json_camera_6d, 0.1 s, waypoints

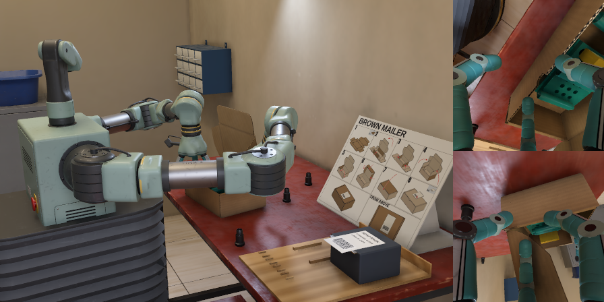R 91 88 1554, -23 70 67, -92 -38 9, 42, tips 0 -30 147, 26 15 147, -26 10 146. L -97 93 1636, 6 96 28, 0 -28 96, 73, tips 0 44 146, 39 -23 146, -38 -22 146. Base. Camera 604, -3 -96 -26
{"right": {"position": [0.091, 0.088, 1.554], "rotation": [-0.317, 0.600, -0.735, -0.921, -0.381, 0.086], "gripper": 0.042, "thumb": [0.000, -0.030, 0.147], "index": [0.026, 0.015, 0.147], "middle": [-0.026, 0.010, 0.146]}, "left": {"position": [-0.097, 0.093, 1.636], "rotation": [-0.998, 0.052, 0.018, 0.003, -0.277, 0.961], "gripper": 0.073, "thumb": [0.000, 0.044, 0.146], "index": [0.039, -0.023, 0.146], "middle": [-0.038, -0.022, 0.146]}, "base": [0.000, 0.000, 0.000]}

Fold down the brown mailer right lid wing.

{"right": {"position": [0.054, 0.078, 1.586], "rotation": [-0.524, 0.486, -0.700, -0.819, -0.513, 0.258], "gripper": 0.045, "thumb": [0.000, -0.030, 0.147], "index": [0.026, 0.015, 0.146], "middle": [-0.027, 0.020, 0.147]}, "left": {"position": [-0.098, 0.108, 1.641], "rotation": [-1.000, 0.024, 0.018, 0.011, -0.261, 0.965], "gripper": 0.074, "thumb": [0.000, 0.045, 0.147], "index": [0.038, -0.023, 0.146], "middle": [-0.040, -0.022, 0.148]}, "base": [0.000, 0.000, 0.000]}
